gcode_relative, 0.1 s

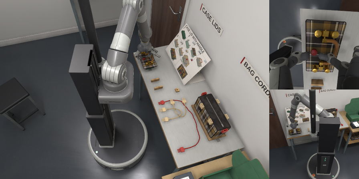R 248 469 880, 0 0 -100, 96 29 0, 26, tips 0 -26 158, 30 124 157, 0 24 160, -30 125 157. Base. Camera 189 -691 2164, -1 54 -84, 100 1 -1

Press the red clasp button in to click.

G91 G1 X0.0 Y0.0 Z0.0 A0.0 B0.0 C0.0 S26.3
